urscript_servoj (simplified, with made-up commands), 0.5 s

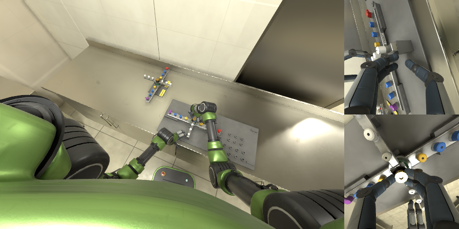R joints -17 9 86 23 -67 139, 538 -42 101, -3 -5 -100, -57 -82 6, 15, tips 0 -19 144, 12 14 146, -12 11 146. L joints -26 -18 103 4 -73 -19, 404 17 65, 56 -55 -62, -44 43 -79, 13, tips 0 16 145, 12 -14 146, -12 -14 147. Torso joints 824. Base. Camera 95 17 941, 46 12 -88, 24 -97 0
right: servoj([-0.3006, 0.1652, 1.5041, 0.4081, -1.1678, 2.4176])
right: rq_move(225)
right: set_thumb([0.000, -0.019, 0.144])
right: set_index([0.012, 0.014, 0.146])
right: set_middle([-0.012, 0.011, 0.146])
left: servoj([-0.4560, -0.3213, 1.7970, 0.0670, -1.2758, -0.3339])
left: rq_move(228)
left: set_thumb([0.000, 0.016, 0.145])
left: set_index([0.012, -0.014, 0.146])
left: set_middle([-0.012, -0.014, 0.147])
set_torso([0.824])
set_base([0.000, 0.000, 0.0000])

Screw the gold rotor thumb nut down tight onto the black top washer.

right: servoj([-0.3487, 0.1353, 1.5431, 0.1251, -1.0367, 2.9280])
right: rq_move(217)
right: set_thumb([0.000, -0.021, 0.144])
right: set_index([0.012, 0.017, 0.147])
right: set_middle([-0.012, 0.014, 0.146])
left: servoj([-0.4554, -0.3191, 1.7946, 0.0671, -1.2766, -0.3343])
left: set_index([0.012, -0.015, 0.147])
left: set_middle([-0.012, -0.015, 0.147])
set_base([0.000, 0.000, -0.0003])
